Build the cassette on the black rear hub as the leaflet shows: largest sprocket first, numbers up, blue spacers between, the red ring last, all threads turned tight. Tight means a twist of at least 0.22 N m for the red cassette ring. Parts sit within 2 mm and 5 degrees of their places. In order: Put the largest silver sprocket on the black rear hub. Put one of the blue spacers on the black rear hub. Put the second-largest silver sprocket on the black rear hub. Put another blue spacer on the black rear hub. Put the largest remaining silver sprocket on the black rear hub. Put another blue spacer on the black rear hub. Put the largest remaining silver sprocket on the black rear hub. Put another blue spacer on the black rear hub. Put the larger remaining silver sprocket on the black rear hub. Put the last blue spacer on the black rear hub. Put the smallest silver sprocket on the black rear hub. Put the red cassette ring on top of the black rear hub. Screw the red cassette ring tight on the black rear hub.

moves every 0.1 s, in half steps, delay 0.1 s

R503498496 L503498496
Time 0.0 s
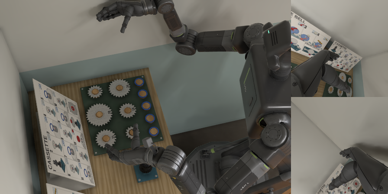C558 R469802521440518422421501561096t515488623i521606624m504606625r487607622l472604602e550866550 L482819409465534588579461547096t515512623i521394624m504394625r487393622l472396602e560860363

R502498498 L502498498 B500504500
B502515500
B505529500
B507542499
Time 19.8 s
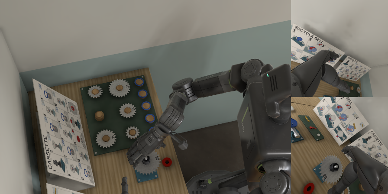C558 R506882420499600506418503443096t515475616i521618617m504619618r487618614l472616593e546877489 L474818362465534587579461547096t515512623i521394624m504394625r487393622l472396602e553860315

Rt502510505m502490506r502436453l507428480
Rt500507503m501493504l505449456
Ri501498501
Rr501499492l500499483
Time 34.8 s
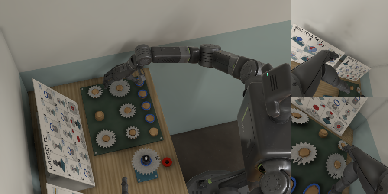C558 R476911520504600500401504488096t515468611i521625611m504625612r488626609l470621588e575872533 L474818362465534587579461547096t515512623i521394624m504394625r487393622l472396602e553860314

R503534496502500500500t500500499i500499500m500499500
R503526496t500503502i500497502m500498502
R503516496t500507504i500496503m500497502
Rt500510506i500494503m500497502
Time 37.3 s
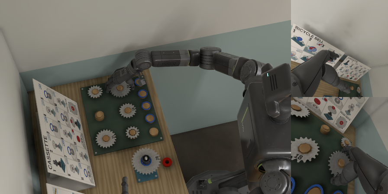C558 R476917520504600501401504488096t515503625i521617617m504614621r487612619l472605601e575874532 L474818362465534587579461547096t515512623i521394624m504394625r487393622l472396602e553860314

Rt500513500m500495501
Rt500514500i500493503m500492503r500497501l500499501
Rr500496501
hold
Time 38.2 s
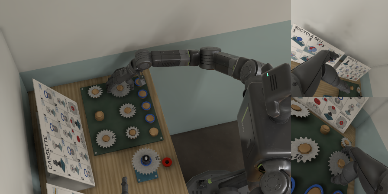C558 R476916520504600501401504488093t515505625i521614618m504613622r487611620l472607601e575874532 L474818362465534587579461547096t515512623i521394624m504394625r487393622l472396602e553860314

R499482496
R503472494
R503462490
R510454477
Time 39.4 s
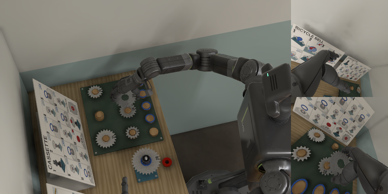C558 R484897493504600501401504488094t515505625i521614618m504613622r487611620l472607601e571874529 L474818362465534587579461547096t515512623i521394624m504394625r487393622l472396602e553860314

R537460380
R536460382
R536460384
R536462384500498500500
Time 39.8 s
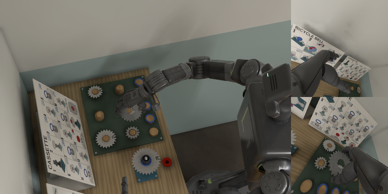C558 R492888469504600501401504487094t515505625i521614618m504613622r487611620l472607601e561877517 L474818362465534587579461547096t515512623i521394624m504394625r487393622l472396602e553860315

R536466382
R537470378
R537480376500498498500
R536490382
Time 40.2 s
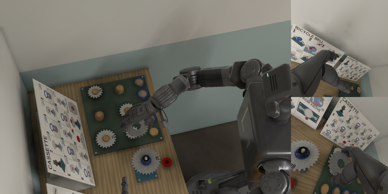C558 R498882447504600501401504486094t515505625i521614618m504613622r487611620l472607601e551878502 L474818362465534587579461547096t515512623i521394624m504394625r487393622l472396602e553860315

R533498390e480504444
R531504402e487506453
R527510413
R523520429e501510478
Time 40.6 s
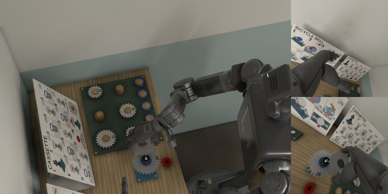C558 R504882430505600502401505486094t515505625i521614618m504613622r487611620l472607601e547878491 L474818362465534587579461547096t515512623i521394624m504394625r487393622l472396602e553860315

R516530446e503502505
R509536467e508502526
R507532483e513506532
R503524492498500500500
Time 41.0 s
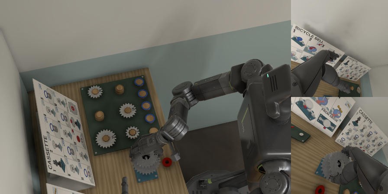C558 R506888421505600502401505486094t515505625i521614618m504613622r487611620l472607601e546878485 L474818362465534587579461547096t515512623i521394624m504394625r487393622l472396602e553860315

hold
Ri498496502m501494501r502497501
hold
hold
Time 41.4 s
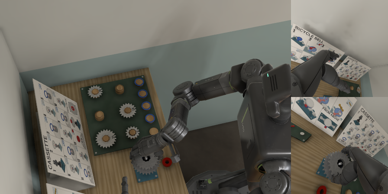C558 R507889420505600501401505486094t515505625i520615618m504613622r488611620l472607601e547879486 L474818362465534588579461547096t515512623i521394624m504394625r487393622l472396602e553860315

hold
hold
hold
R500502498
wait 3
Ri500495502r500497501
R502502498496500501500
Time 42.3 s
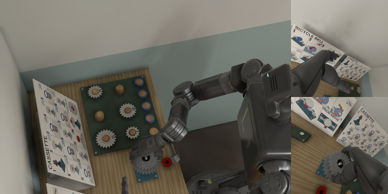C558 R506889420505600501401505486094t515505625i520615619m504613622r488611620l472607601e547879486 L474818362465534587579461547096t515512623i521394624m504394625r487393622l472396602e553860315

R505504497494502501500
R505506497494502501500
R503508496
hold
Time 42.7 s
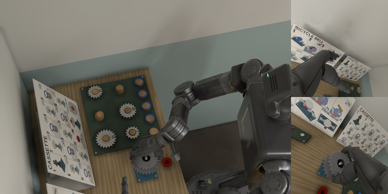C558 R507890420504600497401504487094t515505625i521615619m504613622r487611620l472607601e548880487 L474818362465534587579461547096t515512623i521394624m504394625r487393622l472396602e553860315

R501506496
R503504496
R503506496
hold
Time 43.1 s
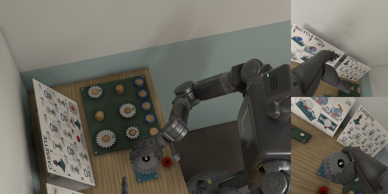C558 R507891420504600497401504486094t515505625i521615619m504613622r487611620l472607601e549880487 L474818362465534587579461547096t515512623i521394624m504394625r487393622l472396602e553860315

R500504498i500496501m500495501
R500504498
R502506498
hold
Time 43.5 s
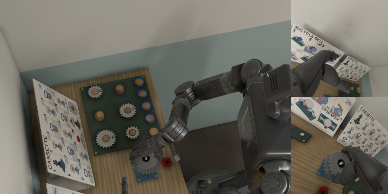C558 R507892420504600497401504486094t515505625i521615618m504613622r487611620l472607601e549881487 L474818362465534587579461547096t515512623i521394624m504394625r487393622l472396602e553860315

hold
hold
R503504496
R503508496502500500500
R501510496504500501500
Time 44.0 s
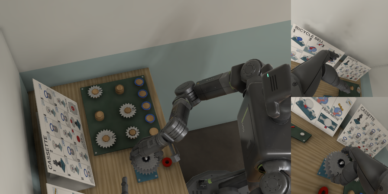C558 R507892420504600498401504486094t515506625i521615618m504614622r487611620l472607601e549881488 L474818362465534587579461547096t515512623i521394624m504394625r487393622l472396602e553860315

R501510496504500499500t500511500i499497501m500496501
Rt500504500i500499500m500498500r500499500
R503504496502500500500t500499500i500501500m500501500r500501500
Rt500499500i500501499m500501499r500502499l500502499
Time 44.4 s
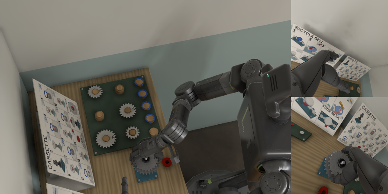C558 R507894420505600500401505487095t516505624i521615618m504614621r487611620l472607601e549881487 L474818362465534587579461547096t515512623i521394624m504394625r487393622l472396602e553860315

Rt500499500i500502499m500502499r500502499l500502498
Rt500498500i500503498m500502498r500503498l500503498
Rt500495499i500506495m500505496r500505496l500506496
Rt500490499i500511492m500508493r500510493l500507495
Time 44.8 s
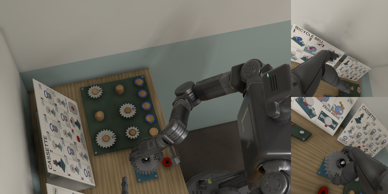C558 R507894420504600500401504487096t515502624i522618616m504617620r487614618l472608600e549881487 L474818362465534587579461547096t515512623i521394624m504394625r487393622l472396602e553860315

Rt500483498i500510493m500511490r501513490l500509492
Rt500479494i500507495m500510491r501509492l498511489
Rt497483493r500508493l498508493
Rt497490494m500503498r500503497l499505495
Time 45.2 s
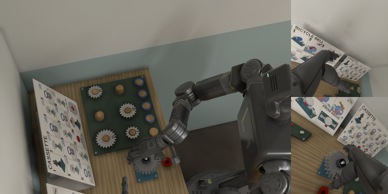C558 R507894420504600500401504487096t515482620i522629608m504629609r488627608l471620589e549881487 L474818362465534587579461547096t515512623i521394624m504394625r487393622l472396602e553860315

Rt497496497r500501500l501500500
Rt502499499m500499501r500497502l501498502
Rm500498503r500496503l501497503
Rt502500500m500497504r500496504l501497503
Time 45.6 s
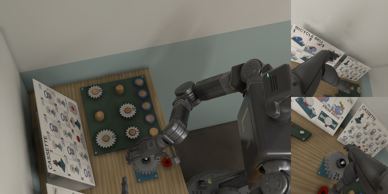C558 R507894420504600500401504487096t513475616i522630607m504630608r487628607l471620589e549881487 L474818362465534587579461547096t515512623i521394624m504394625r487393622l472396602e553860315

Rm500496504r500496504l501497503
Rm500495503r500495504l501497503
Ri499498501m500495503r500495503
Ri499497502m500496503r500496503
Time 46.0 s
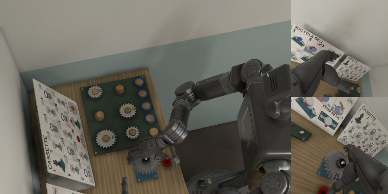C558 R507894420504600500401504487096t515475616i522630607m504626613r488623611l472617592e549881487 L474818362465534587579461547096t515512623i521394624m504394625r487393622l472396602e553860315

Ri500496503m500496503l500499501
Ri500496504m500496504
Ri500496504
Rt500501500i500495504m500498501
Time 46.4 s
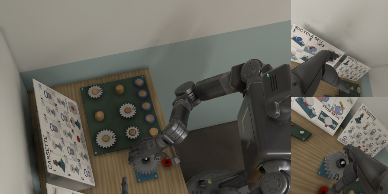C558 R507894420504600500401504487096t515475616i521625611m504620617r488619614l472615594e549881487 L474818362465534587579461547096t515512623i521394624m504394625r487393622l472396602e553860315

Ri500495504m500499500
Ri500495504
R500490498
R502476498
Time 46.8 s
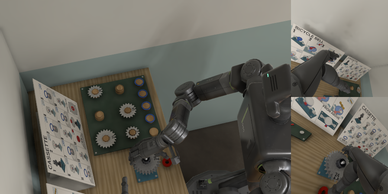C558 R507894420504600500401504487096t515476616i521619616m504618618r488619614l472615594e549881487 L474818362465534587579461547096t515512623i521394624m504394625r487393622l472396602e553860315

R503460496t500499500
R503452496
R501456496e483478516
R500464498e484476524
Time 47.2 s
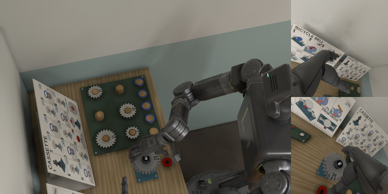C558 R507887420504600500401504487096t515476616i521618617m504618618r488619614l472615594e547879485 L474818362465534587579461547096t515512623i521394624m504394625r487393622l472396602e553860315

R503478496e490484527
R502490498
hold
hold
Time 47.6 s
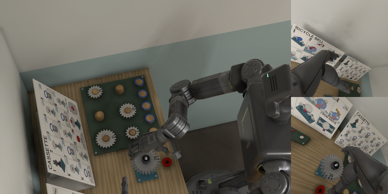C558 R507882420504600500401504487096t515476616i521618617m504618618r488619614l472615594e543875485 L474818362465534587579461547096t515512623i521394624m504394625r487393622l472396602e553860315

hold
Rt500502501i501498502m500499501r500496501
Rt500505503i502494504m501496503r499472504l500487508
Rt502509505i502490506m502491505r501433487l503453511
Rt502510506i502490506m502490506r502432462l506430489
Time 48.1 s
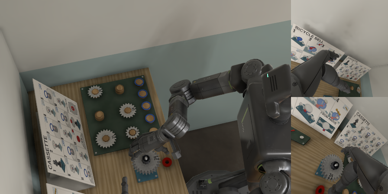C558 R507882420504600500401504487096t515479618i522614620m504616620r487599618l472606600e543875485 L474818362465534587579461547096t515512623i521394624m504394625r487393622l472396602e553860315

Rt502507504m501492504r503455453l506443461
Rt499504502r501486466l502472459
Rr501498489l502495475
Rr500500498l500500492
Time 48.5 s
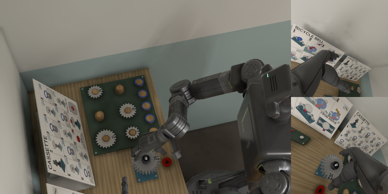C558 R507882420504600500401504487096t516487623i524604625m506606625r490540569l478539563e543875485 L474818362465534587579461547096t515512623i521394624m504394625r487393622l472396602e553860315

R502502502t499504501i500496500m500495500r500500497l501500496
R502500516t500509501i500491500m500490500r500500496
R503500535t500511501i500490500m500487500
R504500553500498500500t500513500i500493499m501487500
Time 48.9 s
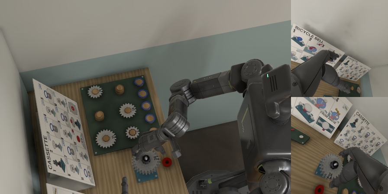C558 R507882424504600500401504487084t515496624i523594626m506597625r490540566l479539560e544875488 L474818362465534588579461547096t515512623i521394624m504394625r487393622l472396602e553860315

R504500567t500512500i500492499m501488500
R503502583500498502500t500512500i500489500m500489500
R506508594500496502500t500505500i500497500m500497500
R507518602499496504500t500501500i500499500m500499500
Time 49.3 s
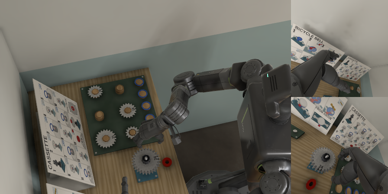C558 R507882439503600500401503485059t515510624i523584625m506584625r490540566l479539559e549876502 L474818362465534588579461547096t515512623i521394624m504394625r487393622l472396602e553860315

R506530604501496504500t499500500i501500500
R505546602501496504500t500507500i500495500m500496500r500500499l500501499
R506556594t500503500i500497500m500497500r500501500l500501500
R506564590500496502500t500504500i500498500e616478613
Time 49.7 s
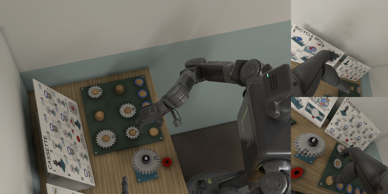C558 R507888456501600500402501482055t515513624i524583625m506582625r490540566l479539559e560876517 L474818362465534588579461547096t515512623i521394624m504394625r487393622l472396602e553860315

R505566586499496504500t500499500i500499500l500500501e613468604
R504564580
R504558567500498502500r500499500
R503550557
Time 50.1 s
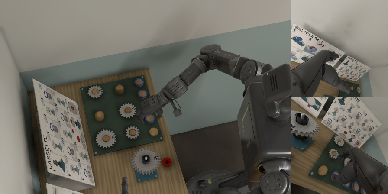C558 R508901474499600499402499480054t515513624i524581625m506582625r490541566l478539560e580873535 L474818362465534587579461547096t515512623i521394624m504394625r487393622l472396602e553860315

R503542545
R503532533
R503522521
R501514508
